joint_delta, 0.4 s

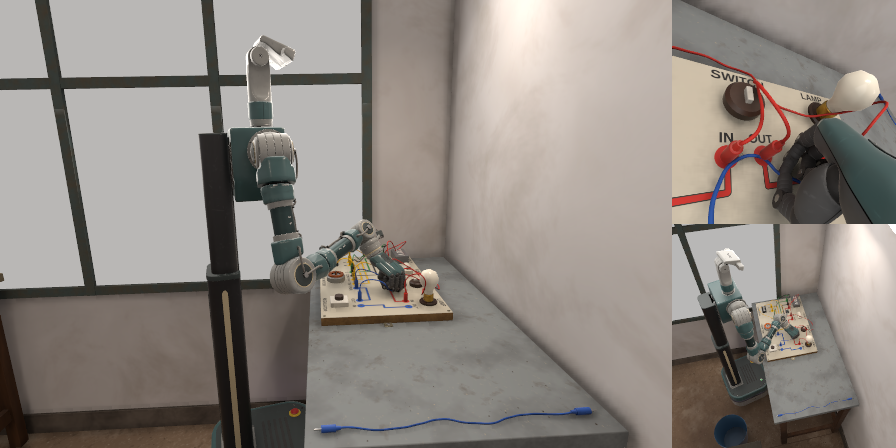R joints 1 19 -30 113 -20 -96 77, 427 -155 822, 1 0 -100, 67 -74 0, 0, tips 17 41 106, 20 51 107, 7 44 70, -10 40 62, -21 39 56. Torso joints 788. Base. Camera -76 -1246 1323, 27 94 -22, 96 -28 -2

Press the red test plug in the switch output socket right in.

R495420511478416399593500t504520485i504481485m500500495r500500497l500501497 B500500500
